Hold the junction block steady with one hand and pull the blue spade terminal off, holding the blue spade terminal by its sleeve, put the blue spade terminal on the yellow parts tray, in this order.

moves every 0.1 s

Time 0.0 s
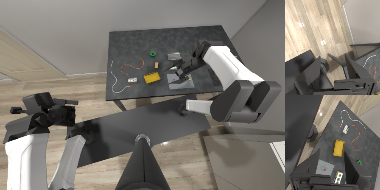C569 R536624325449585510456464582075 L390624278468587538514464592075

R500500500500500500497 L500500500500500500491
R499501502502496500500 L502498507501501497500
R498501505506491500500 L505495518502502493490
R496503509510484500500 L510490532503503489500
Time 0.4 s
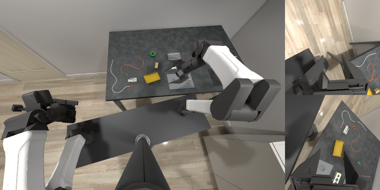C569 R536625326449585510450461577072 L391624281474588539513464592056

R494503512514478500495 L514486542504503486491
R492504514517473500500 L519486549504503482500
R491505515519470500500 L522489553503503480490
R490507515520469500500 L525493554501503479500
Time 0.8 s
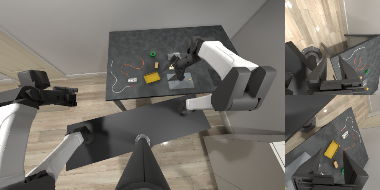C569 R533628330446584508427449545067 L398620299496591542508458591037

R489508515521468500495 L529498553499503479491
R488509515521468501500 L532500550499503480500
R486510515520469501500 L535502548498503480500
R485511515520469501500 L537506546496503480500
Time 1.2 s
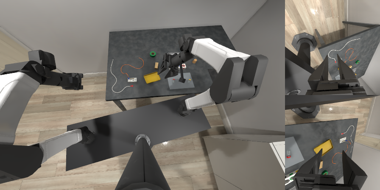C569 R530632334444582507418443504062 L408621316519590539501460592028

R483511515521468501500 L540509545495503481500
R481512515521469502500 L542513541494502482500
R479513515521469502500 L545515537493502482500
R478514515521469503500 L546519533492502482500
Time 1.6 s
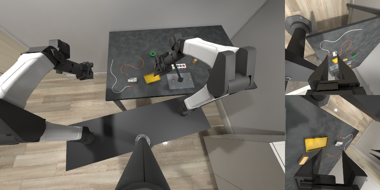C569 R523638339440580505429450451062 L425627332544585530494470595028

R477515514521469503500 L548522531491503483500
R475517512521469503500 L549525528491503484500
R472519509521469503500 L549526525490503485500
R470521507520469504500 L548528520490502486500
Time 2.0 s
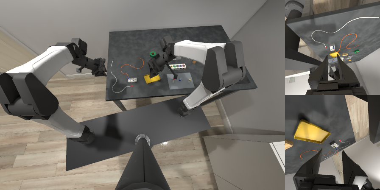C569 R514644343436577502458467415062 L443637342561577518493483598028

R469523505520470504500 L546530517490502487500
R468526503518471503500 L545531512490502488500
R469526500516474502500 L540529507491502490500
R471526499513479502500 L534526503493502493500
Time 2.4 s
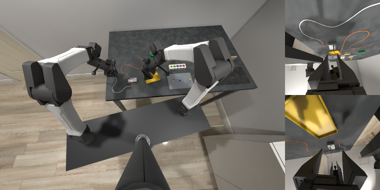C569 R502652345433574497493490401062 L458648346572569507493496600028

R473525499511484502500 L528524501495502495500
R479523498508489501500 L521520500496501496500
R485520496 L516517499
R493515496 L510513498
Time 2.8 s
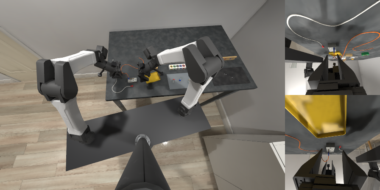C569 R494659345432573496505499400062 L465654347574567505494499600028

R497511497 L507510496497501499500
hold
hold
R500506498 L504505498
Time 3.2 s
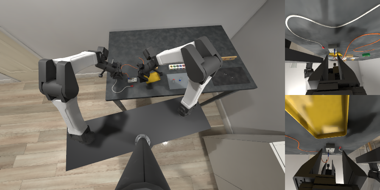C569 R493659345432573496505500400062 L465655346574567504494500600028

R493506501501499499500 L506506499499500500500
R484505505503499501500 L510508501501500501500
R477506507504499502500 L514511501502500501500
R474507509505499502500 L515513500501500501500
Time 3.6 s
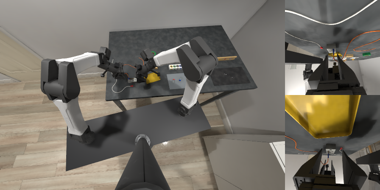C569 R488662346431572497507502400062 L469656347574567506495497600028

R475510508504500502500 L514512500501499501500
R478511506503500502500 L512511501501499501500
R484510504 L509511499501499501500
R488508503 L506510500
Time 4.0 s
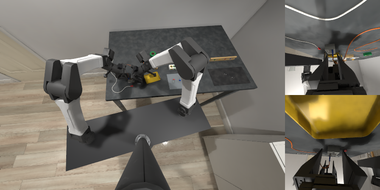C569 R482665347430571498508505400062 L473658348574567508494495600028

R492506503 L504509499
hold
L501506498
hold
R496500502
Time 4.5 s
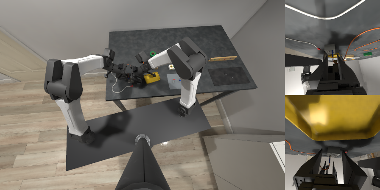C569 R481666347430571498508505400062 L474658348574567508494494600028

R498497499501501499500 L502508498
R500494496502501498460 L505510499499500502500
R501494496502501498460 L506510499500500502500
R501493497501501499460 L506510499
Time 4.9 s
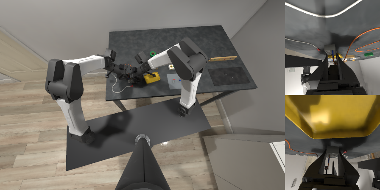C569 R481666346431572499508506400036 L475659348574567508494494600028

R501495498500501500464 L505510500
R501496498 L504511499499499502500
hold
hold
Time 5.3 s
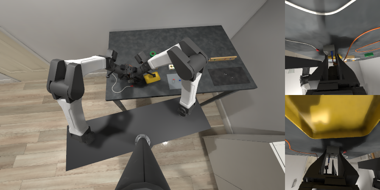C569 R481666346431573499507506400034 L477660348573568509494493600028

hold
hold
hold
L500508498499499501472
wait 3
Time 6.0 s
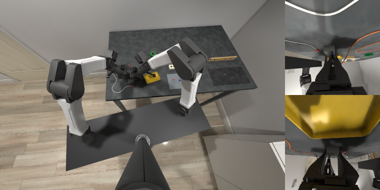C569 R481666346431573499507506400034 L477660348573567509494493600004

hold
hold
R516510490496502492500 L502495504502501496500
R545538474488505477500 L505474514508502487500
R569555459483507466500 L509461519511502489500
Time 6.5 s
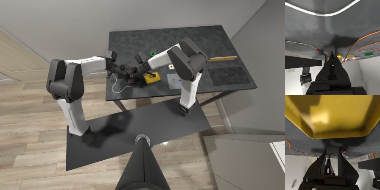C569 R482667346433574499506504400035 L476660349576565510493493599004

R585564448479508459500 L511454524512499503500
R593567444478508455500 L511447525514501498500
R593567444 L510439526517506471500
R593567444 L511440524516507468500
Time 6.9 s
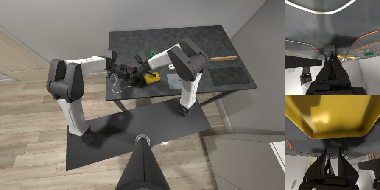C569 R483667345434575499506504400034 L476659349579561510493493599004

L512449525514501498500
R593565447478509456500 L513449525514500505500
L511441526518505478500
L512441524517507469500
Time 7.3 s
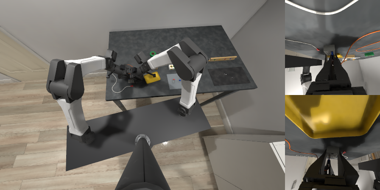C569 R483668345435576499506504400034 L476659349579560509493493600004

R592566446 L513449525515501498500
R592565447 L513450525514500506500
L511442525517505478500
L512442524517506470500
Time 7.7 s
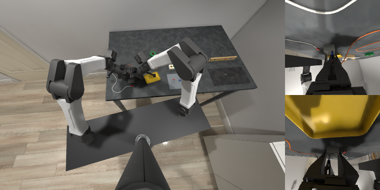C569 R483668345435576499506504400034 L476659349575565510493493600004

L513450525515501498500
L513451525515500506500
L510444525517505478500
L511444524517506471500
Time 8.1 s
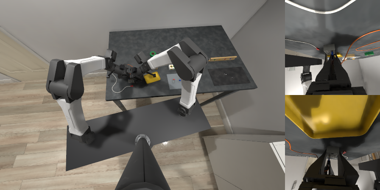C569 R483668345435576499506504400034 L476658349580560509493493600004

L512451525515500499500
L512451524514500507500
L509444524517505480500
R580559452480507463500 L508445521517507467500
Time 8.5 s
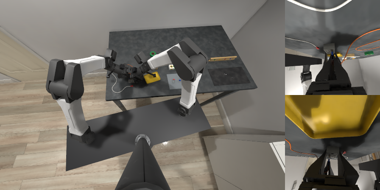C569 R483668345435576500505504400034 L476658349576564509493493600004

R559548464485505473500 L507458520515503487500
R550543469487505477500 L506478512509499509500
R549543469 L503490503
R550544469486505477500 L502488501503500503500
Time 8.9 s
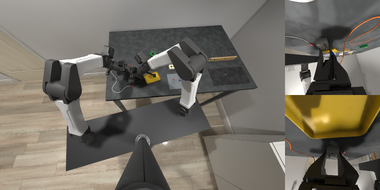C569 R483667345435576500505505400034 L477652353579560514493485599004

hold
L501486503
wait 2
R532529478491502485500 L501488502502499500500
R516516487495501493500 L500490501501498501500
R506506493497500498500 L500490501500498501500
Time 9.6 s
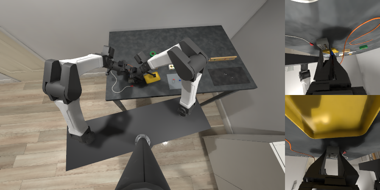C569 R482666346434575500506506400034 L477653353578561514492487599004

R497499499500499503522 L501488501501498501500
R496497500500499503500 L502487502501498501500
R498497499500499502500 L502487502501498501500
R508492497 L502488502501498501500
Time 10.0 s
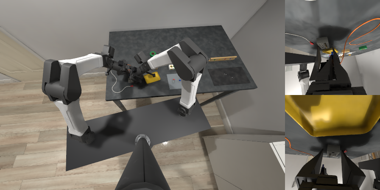C569 R481665346432573501506507400056 L477652353578561515491488599004

R517484495499499501500 L502487502501498501500
R531476493499501501500 L503487502501498501500
R542471492500503501500 L505486502501497502500
R551472490500504501500 L510483503500496503500
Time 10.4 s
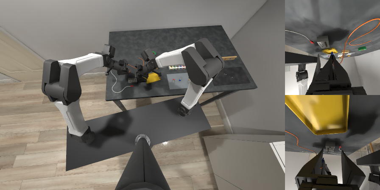C569 R491658345431573501504506400056 L477651352576563516488489599004

R554476488500504501500 L517481503498494503500
R556479485499504500500 L529483503496490505500
R557480483499505500500 L541488502494488507500
R557482483499505501500 L552492502494488507500
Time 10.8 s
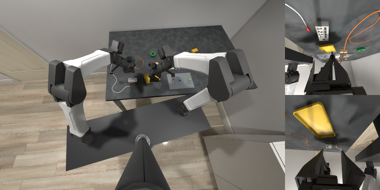C569 R515648341432573508496507400056 L490645354569569522476494597004

R558484482499505501500 L556499503493488507500
R556483483500506501500 L557508500492488508500
R554482485501506501500 L555515499492489508500
R550485486501505501500 L549520498493491507500
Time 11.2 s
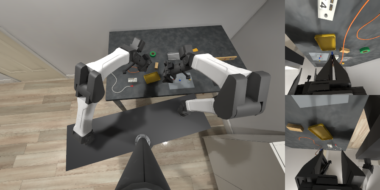C569 R535642337432572513489508401056 L510645355561575526464498593004

R545488487499505501500 L541523498495493505500
R536489490499504501500 L531524499
R529490494500504501500 L522525501499497501500
R521492497 L512526499499498502500
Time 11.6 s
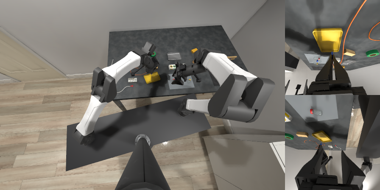C569 R552639331434573516483505402056 L523653356557578527458499591004

R514493499500502502500 L504525497498498502500
R507494501 L502518498
R503496501
hold
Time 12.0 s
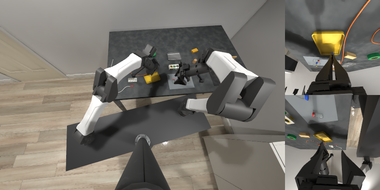C569 R555638331433573516482505402056 L524656356556578527457500590004

hold
L502516497
L504521495499500502500
L505525495
L504524495499499502500
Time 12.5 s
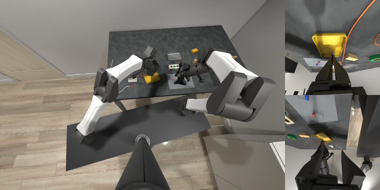C569 R555638331433573516482505402056 L525659355556578526458500591004

L502522496499499502500
L501519497
hold
hold
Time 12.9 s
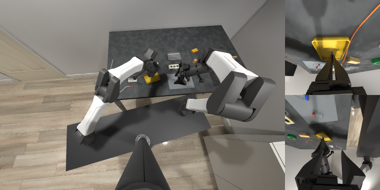C569 R555638331433573516482505402056 L525662354556579526457500591004

hold
L500512498499499502522
hold
hold
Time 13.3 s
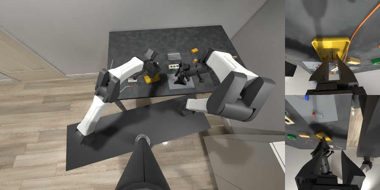C569 R555638331433573516481505402056 L525662354555579526457500590026

hold
L498502499500500500500
L495489500501500499500
L489476495500501499500
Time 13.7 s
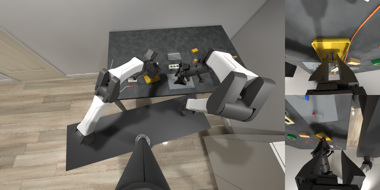C569 R555638331433573516481505402056 L524662354555579527457500590026

L483464492500501499500
L478451491
L475441491
L477438492502500498514
